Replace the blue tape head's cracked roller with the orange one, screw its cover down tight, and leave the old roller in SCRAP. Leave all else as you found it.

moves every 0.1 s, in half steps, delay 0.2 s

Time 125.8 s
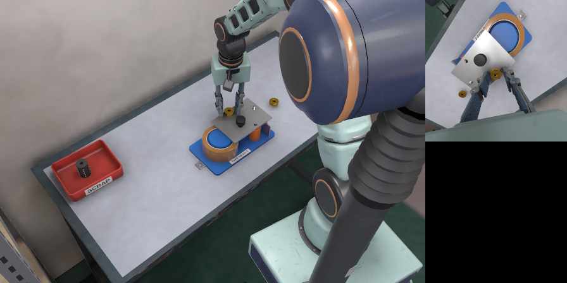C551 R511733464500600500404500472037e544602408

R500502500500384500500
R500500500500382500500
R500498500499382498500
R500500500499382498500
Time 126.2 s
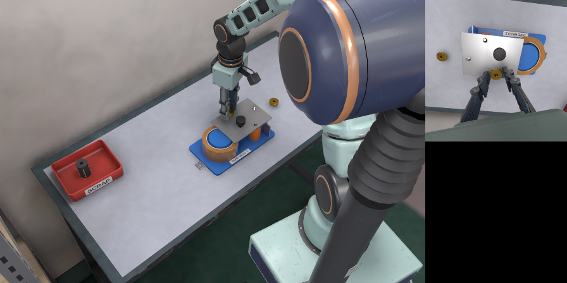C551 R511733463500600500463500407037e551603411

R500502500500384500500
R502500499500384500500
R502500499499384498500e538516521
R500500500499380498500
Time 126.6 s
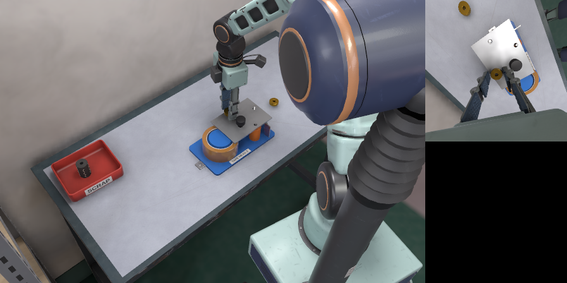C551 R511733464500600500550500413037e558605415

R500502500499380498500
R500500500500382500500
R500500500500382500500
R500500500499382498500
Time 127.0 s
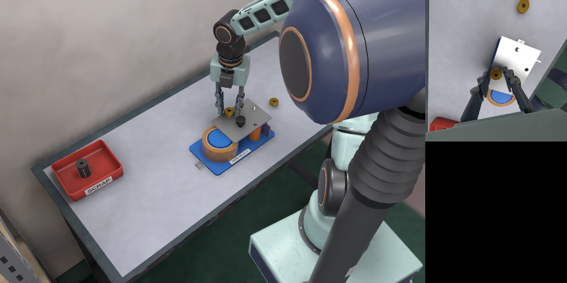C551 R511733463500600500599500485037e566609419

R500502500499382498500e538532524
R500500500499410498500
R501500502500456500500
hold
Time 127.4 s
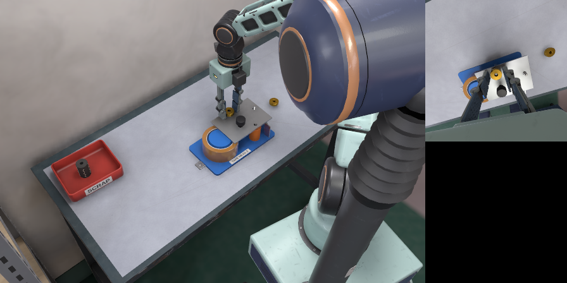C551 R510732463500600500574500568037e574615424

hold
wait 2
R500500500500500500483
hold
hold
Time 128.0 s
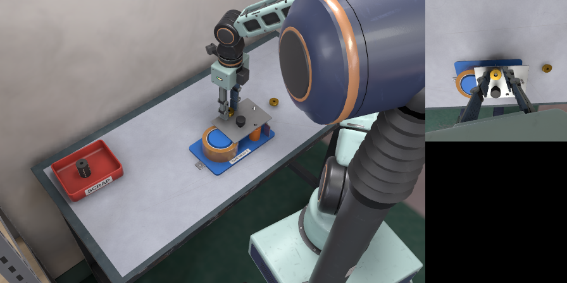C551 R511732464500600500559500581037e576616425

hold
hold
hold
R501500502500510500500
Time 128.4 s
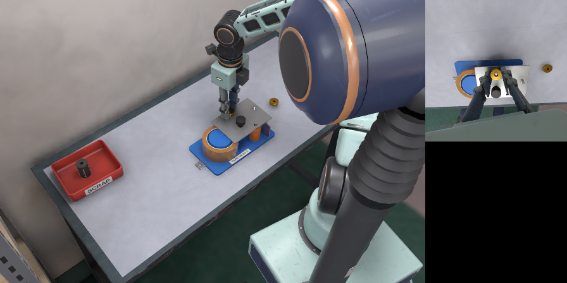C551 R510732463500600500559500581027e576616425

R501500502500550500490
R500500500500594500500
R500500500501614502500
R500500500501618502500
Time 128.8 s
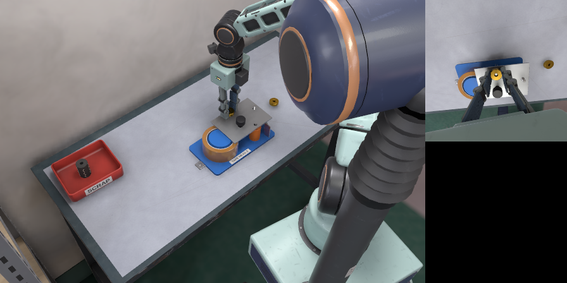C551 R510732463500600500571500570027e574615424

R500500500501618502500
R500500500501618502500
R500500500503618500500
R500500500503616500500
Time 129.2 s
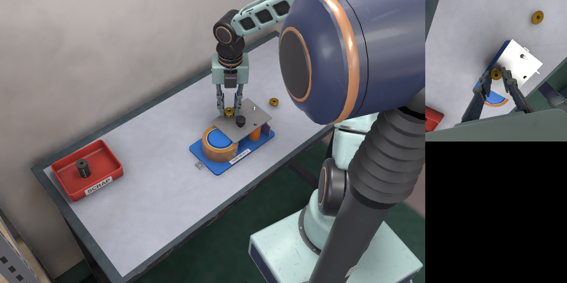C551 R511733463500600499599500490027e566609420

R500500500503616500500
R500500500503618500500
R500500500503618500500
R500500500503618500500
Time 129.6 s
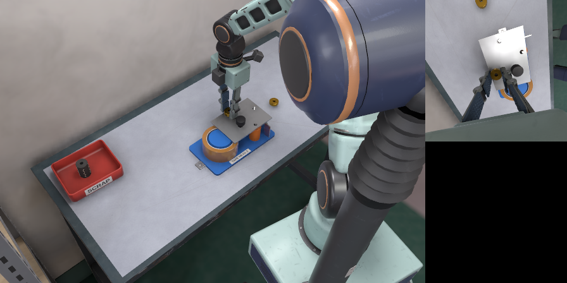C551 R511733463500600499563499423027e558606416

R500500500503616500500
R500500500503618500500
R500500500503618500500
R500500500503618500500
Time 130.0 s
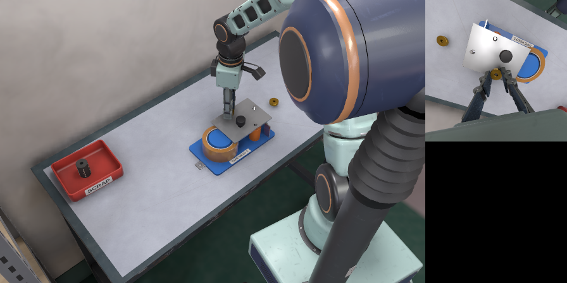C551 R511733463500600499468499405027e551603412

R500500500503618500500
R500500500502616499500e473498486
R498500501500618500500
R500500500500616500500
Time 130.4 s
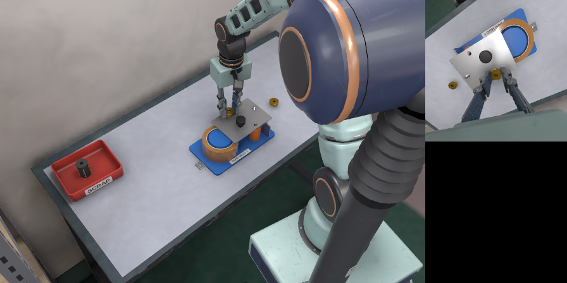C551 R511733463500600499411499455027e544602408

R500500500500616500500
R500500500500618500500
R500500500500618500500
R500500500501616502500
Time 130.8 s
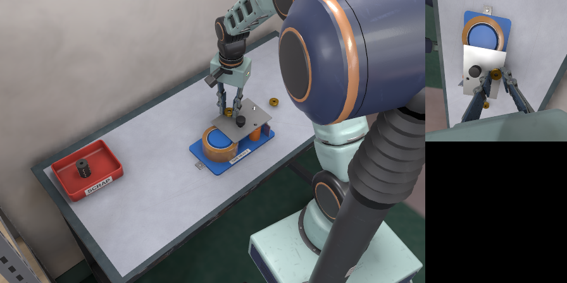C551 R511733463500600500414500551027e538602405

R500500500501618502500
R500500500500614500500
R500500500500602500500
R500500500500586500500
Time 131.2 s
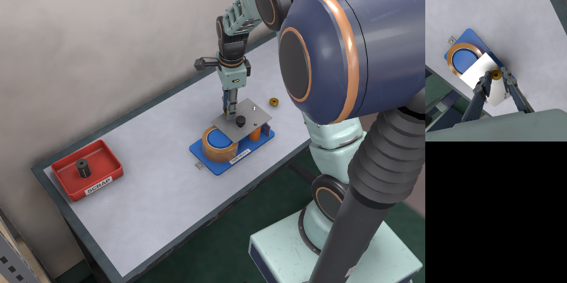C551 R511733463500600500486500599027e530603401

R500500500500566500500
R500500500500546500510
R500500500500524500500
hold
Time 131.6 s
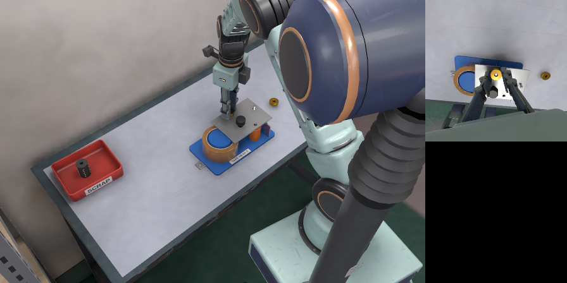C551 R511733464500600500550500586027e524604399

hold
R500500500500492500500
R500500500500450500500
R500500500500406500500
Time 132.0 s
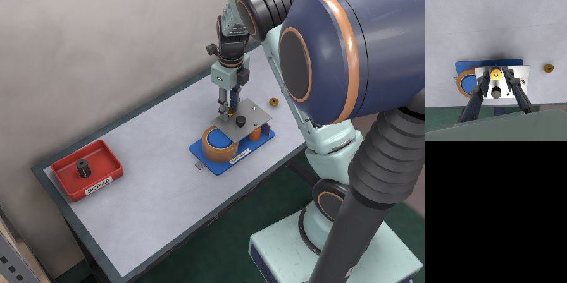C551 R511733464500600500559500581037e523604398

R500498500500386500500
R500500500500382500500
R500500500500380500500
R500500500500382500500
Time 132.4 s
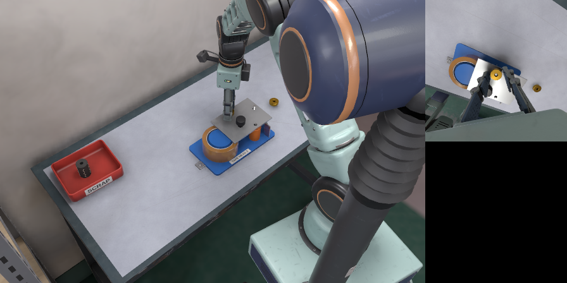C551 R511733464500600500516500599037e528603400

R500500500500384500500
R500500500500384500500
R500500500502382499500e538498518
R502500499502382499500
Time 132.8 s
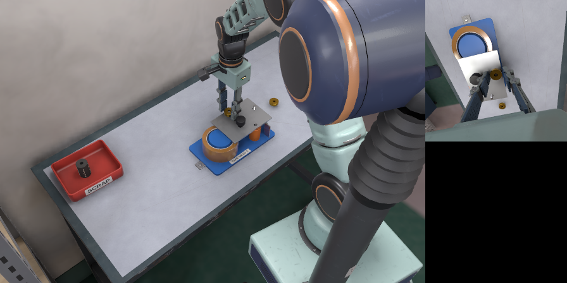C551 R511733463500600500424500565037e535602404

R502500499499382498500
R500500500499382498500
R498500501499382498500
R500500500499384498500
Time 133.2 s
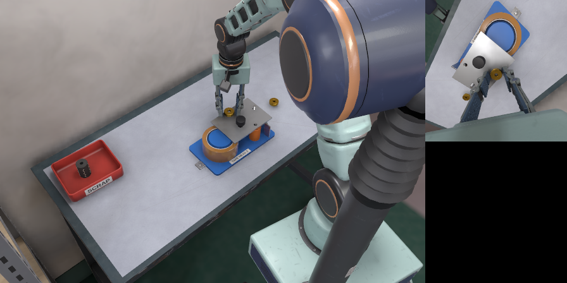C551 R511733463500600500402500482037e543602407

R500500500500382500500
R500500500500382500500
R500500500499384498500
R500502500499382498500
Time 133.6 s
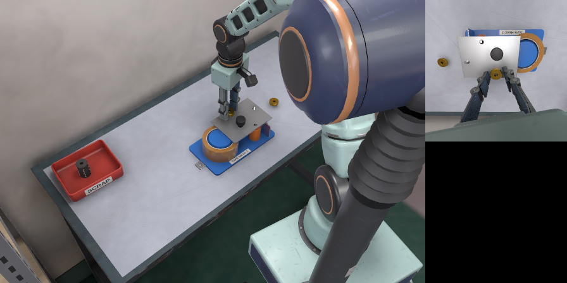C551 R511733463500600500453500412037e550603411

R500502500499382498500
R500500500499380498500e541516521
R500500500499380498500
R501500502500384500500
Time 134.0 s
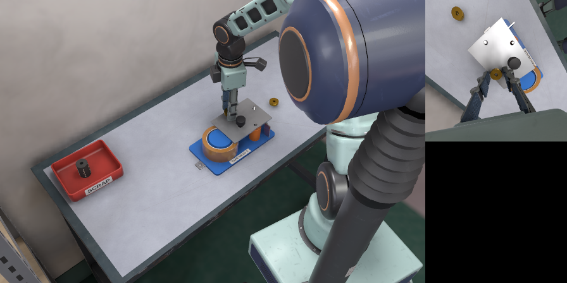C551 R511733463500600500539500408037e557605415

R500500500500384500500
R500500500499384498500
R502502499499382498500
R500500500497380500500
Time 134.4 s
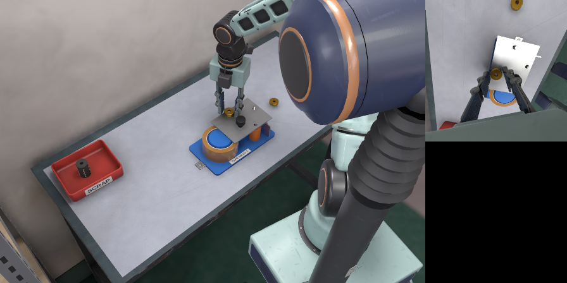C551 R511733464500600501596500473037e565609419

R500500500499382498500
R500500500499390498500
R500500500499432498500
R500500500500474500500
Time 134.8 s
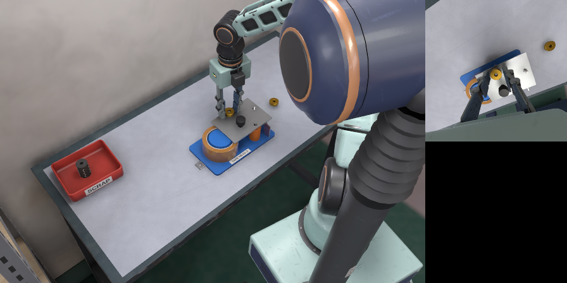C551 R511733463500600500587500550037e573614423

hold
hold
R500500500500502500483
hold
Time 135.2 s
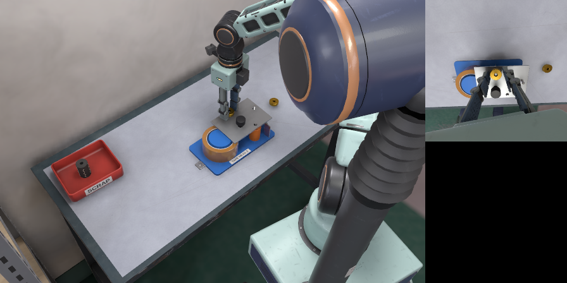C551 R511733463500600500559500581037e575616424

hold
hold
hold
hold
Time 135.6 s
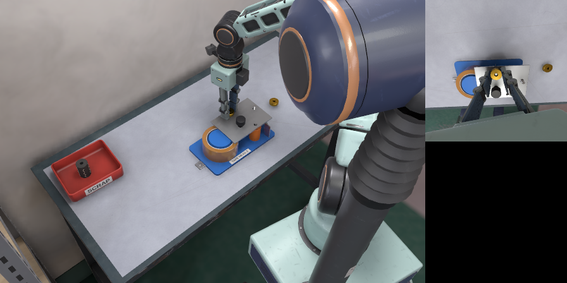C551 R511733463500600500559500580027e575616424

R500500500500508500490
R500500500500548500500e492494496
R500500500501590502500
R500500500501606502500
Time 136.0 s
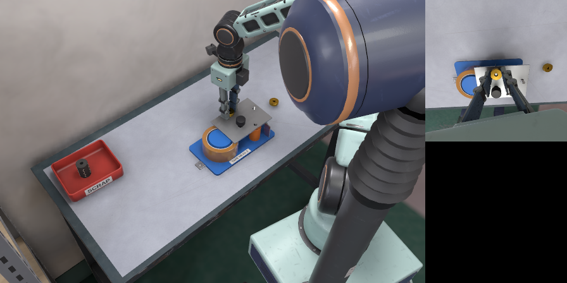C551 R511733463500600500561500579027e575616424

R500500500501610502500
R500500500501614502500
R500500500501614502500
R500500500503610500500
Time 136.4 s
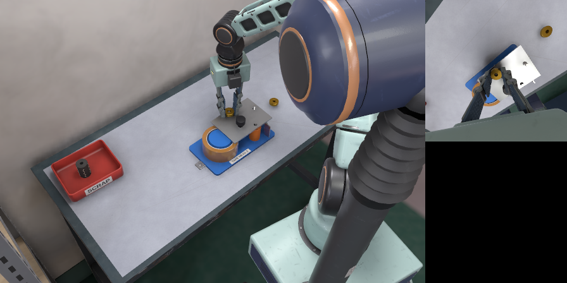C551 R511733463500600500599500517027e569611421

R500500500503610500500
R500500500503610500500
R500500500503612500500
R500500500504614502500
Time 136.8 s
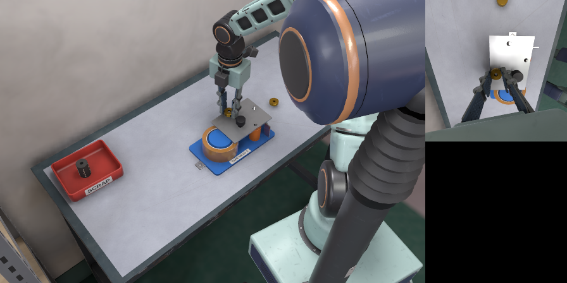C551 R511733463500600499577499436027e561607417

R500500500503612500500
R500500500503612500500
R500500500503610500500
R500500500503614500500
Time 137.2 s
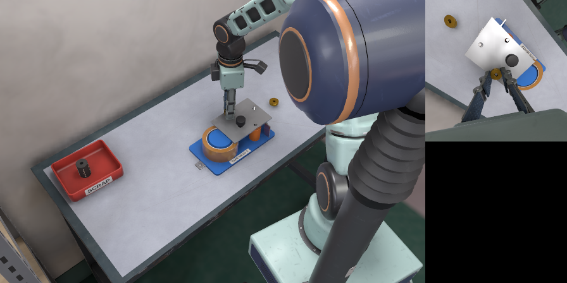C551 R511733463500600499513499401027e554604413

R500500500503610500500
R500500500501610502500
R500500500501612502500
R500500500500612500500
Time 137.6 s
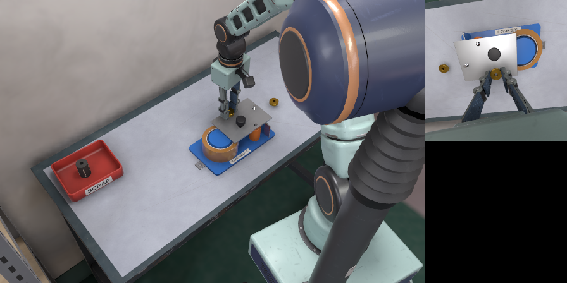C551 R511733463500600500427500432027e547603410

R500500500500610500500
R499500498501612502500
R499500498501614502500
R499500498501610502500
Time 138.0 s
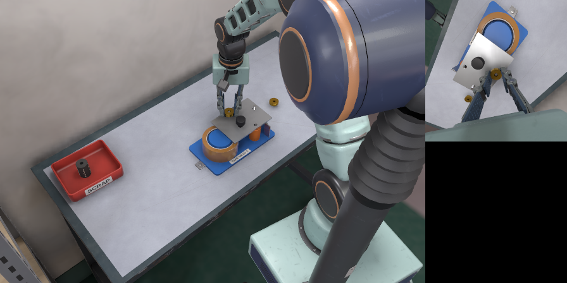C551 R511734463500600500400500510027e540602406

R499500498501610502500e478500489
R499500498501612502500
R499500498501612502500
R499500498501610502500
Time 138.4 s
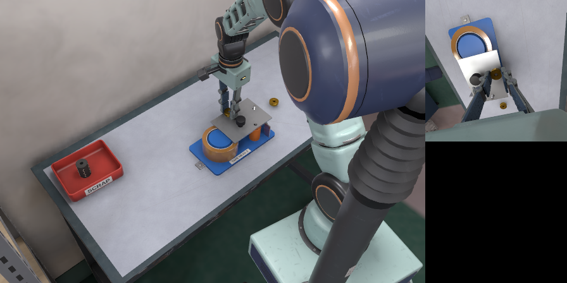C551 R511734463500600500442500581027e534602403

R499500498501610502500
R497500500501612502500
R497500500501612502500
R497500500500610503500
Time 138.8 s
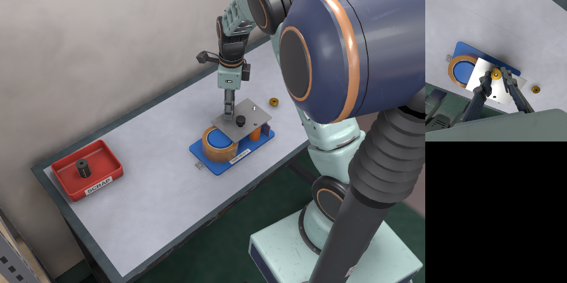C551 R511734463500600500523500597027e527603400

R497500500500606503500
R497500500500568500500
R497498500500526500500
R499498498
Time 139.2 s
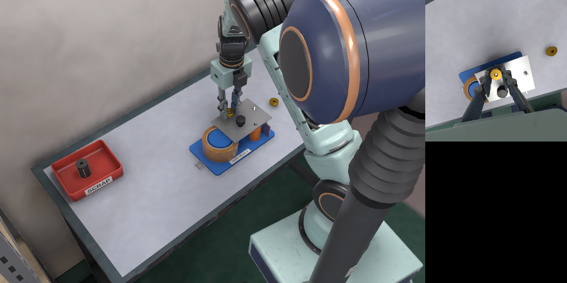C551 R511734464500600500586500550027e520605397

hold
R499498498498504501510
R499498498498502501509
hold
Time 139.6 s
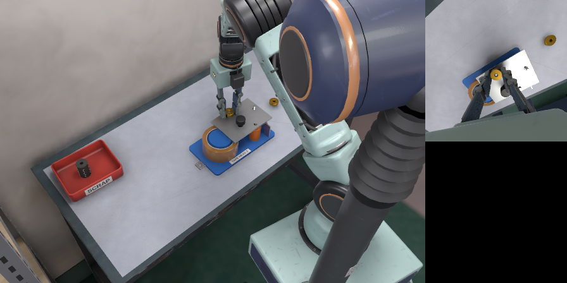C551 R511734464500600500591499541028e519606396

hold
hold
hold
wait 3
R502500499
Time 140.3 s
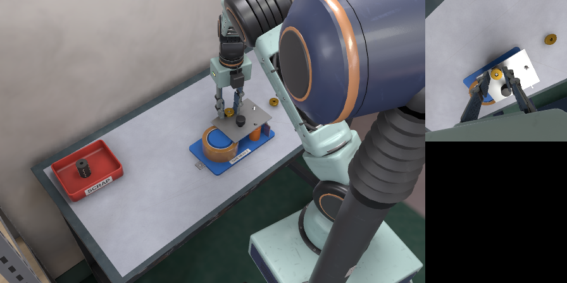C551 R511733463500600500592500540037e519606397

hold
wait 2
R500480500
R500458500500496500500
R503450503500466500500
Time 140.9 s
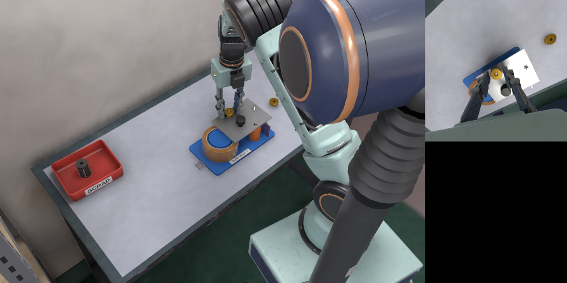C551 R511733463500600500592500540037e519606397

R508456506502432499500
R520470515502408499500
R529486520500396500500
R536496528500392500500
